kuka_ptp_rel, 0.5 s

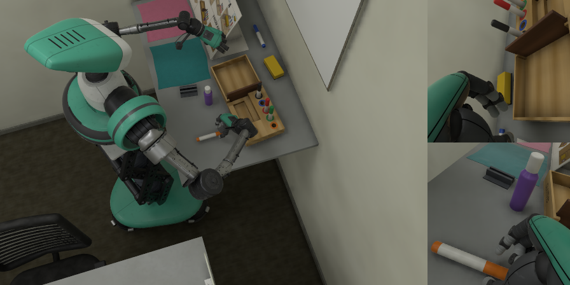R joints 18 60 -43 95 104 -65 -52, 319 -224 42, -38 14 -91, 36 93 -1, 19, tips 15 23 124, 15 71 125, 7 43 74, -10 40 66, -22 39 59. L joints 34 28 -40 95 51 -54 -45, 546 53 151, 45 1 -89, -26 96 -12, 27, tips 15 -26 124, 24 -68 126, 6 -67 125, -10 -40 66, -21 -39 60. Torso joints 449. Base. Camera -141 -890 1761, 22 34 -92, 79 -61 -4

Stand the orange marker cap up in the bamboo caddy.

R: PTP_REL {A1 0.17, A2 -1.77, A3 -0.54, A4 -2.20, A5 -0.80, A6 0.10, A7 -1.08}
L: PTP_REL {A1 -0.02, A2 0.01, A3 0.00, A4 0.06, A5 -0.04, A6 -0.01, A7 0.04}
L: GRIP(26.4)
